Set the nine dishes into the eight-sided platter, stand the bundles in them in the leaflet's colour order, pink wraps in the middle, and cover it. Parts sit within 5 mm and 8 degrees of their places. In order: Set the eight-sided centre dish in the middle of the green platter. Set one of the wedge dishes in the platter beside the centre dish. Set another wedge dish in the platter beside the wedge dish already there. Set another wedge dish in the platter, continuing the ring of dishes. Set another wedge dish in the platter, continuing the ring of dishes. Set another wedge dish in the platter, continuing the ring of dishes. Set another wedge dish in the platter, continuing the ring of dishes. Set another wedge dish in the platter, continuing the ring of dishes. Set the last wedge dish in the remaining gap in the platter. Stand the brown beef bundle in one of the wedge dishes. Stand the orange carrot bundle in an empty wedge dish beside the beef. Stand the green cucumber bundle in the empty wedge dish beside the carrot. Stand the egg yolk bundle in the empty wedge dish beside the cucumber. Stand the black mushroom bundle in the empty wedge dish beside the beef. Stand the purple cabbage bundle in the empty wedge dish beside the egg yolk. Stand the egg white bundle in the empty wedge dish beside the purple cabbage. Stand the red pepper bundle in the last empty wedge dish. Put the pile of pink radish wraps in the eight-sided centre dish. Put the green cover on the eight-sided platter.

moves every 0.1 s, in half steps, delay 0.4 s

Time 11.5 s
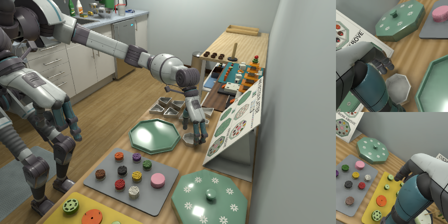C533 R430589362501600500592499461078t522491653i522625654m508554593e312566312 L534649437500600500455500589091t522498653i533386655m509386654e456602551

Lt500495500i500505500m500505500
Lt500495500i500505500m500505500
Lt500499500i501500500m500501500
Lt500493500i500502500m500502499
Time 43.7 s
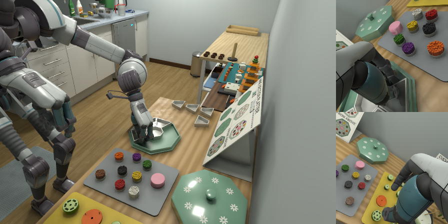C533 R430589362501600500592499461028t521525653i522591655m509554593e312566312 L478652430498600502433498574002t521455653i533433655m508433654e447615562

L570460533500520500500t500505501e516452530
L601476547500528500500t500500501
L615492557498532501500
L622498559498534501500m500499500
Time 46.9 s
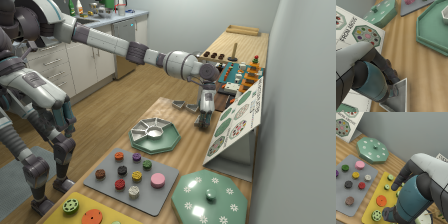C533 R430589362501600500592499461028t521525653i522591655m509554593e312566312 L550654466500600502497499600001t521454654i534433655m509433655e458598549

L500478500
L499456496500498500500
L485438489500488500500
L468436478500478500500
L444456465502462499500e485496563
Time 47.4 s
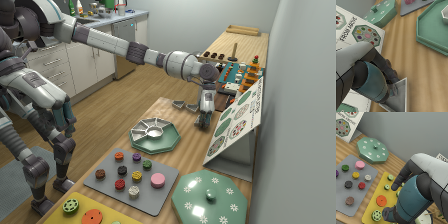C533 R430589362500600500592499461028t521525653i522591655m509554593e312566312 L550654466500600502497498600000t521451653i534434655m509433654e458598549

L424480452500448500500e477514564
L415494444498444501500e474526555
L415498444498444501500
L417498444497442499500
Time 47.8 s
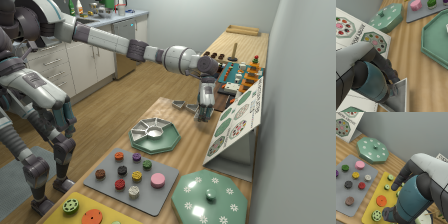C533 R430589362500600500592499461028t521525653i522591655m509554593e312566312 L547643464500600502488498599000t521452653i535435654m509433654e458595555

L414500442498440501500
L412500441500440500500
L411502439500440500500
L412500437500438500500
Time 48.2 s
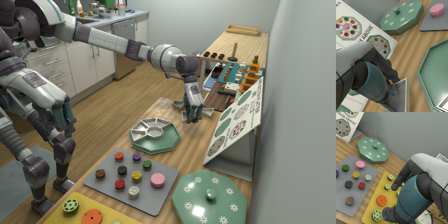C533 R430589362500600500592499461028t521525653i522591655m509554593e311567312 L531640453499600502451498587000t521452653i535435654m509433654e454598566

L411500439500436500500
L416500442502440499500e505530411
L425504447503448501500e504526409
L444512459503460501500e499524423
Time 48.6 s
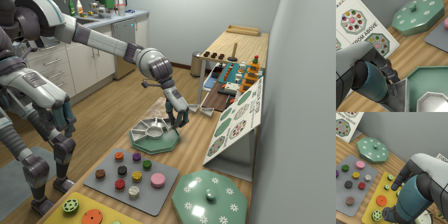C533 R430589362500600500592499461028t521525653i522591655m509554593e312567312 L510640439499600500415499553000t521452653i535435654m509433654e452607559

L463526475505476502500
L483522489505488502500
L495512498503496501500
L500502500
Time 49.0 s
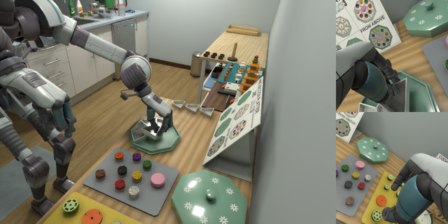C533 R430589362500600500592499461028t521525653i522591655m509554593e312566312 L495640428499600499402500518000t521452653i535435654m509433654e453612546

hold
hold
L502502499500496500500
L502504499502490499500
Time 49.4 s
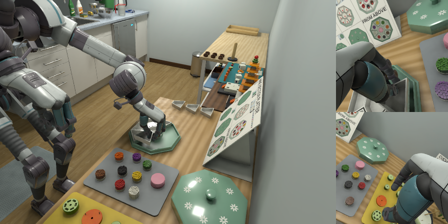C533 R430589362500600500592499461028t521525653i522591655m509554593e312566312 L490644425499600500400499506000t521452653i535435654m509433654e452615539

L502510499502490499500
L501516497502494499500
L500522500
L500522500
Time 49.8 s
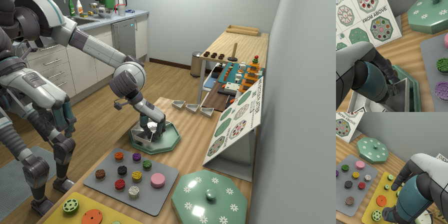C533 R430589362500600500592499461028t521525653i522591655m509554593e312566312 L490645425499600501400499503000t521452653i535435654m509433654e451616538

L500522500
L499522498
L500518500
hold
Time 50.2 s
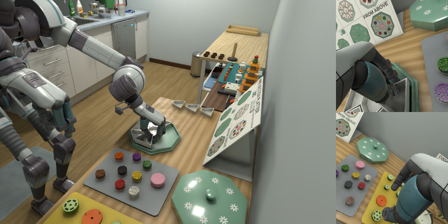C533 R430589362500600500592499461028t521525653i522591655m509554593e312566312 L490649425499600501400499500000t521452653i535435654m509433654e450617537

hold
hold
L500502500t503481493i497509496m499508496
Lt501494498i499503499m500502499
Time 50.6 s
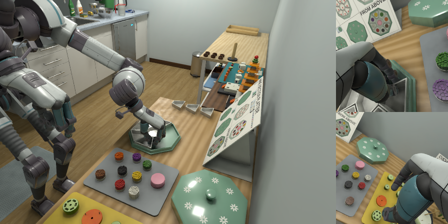C533 R430589362500600500592499461028t521525653i522591655m509554593e312566312 L490652425499600502400499500000t521452653i535435654m509433654e450619537

L500502500t500501500i500499500m500499500
hold
Lt500501500i500499500m500499500
L500498500
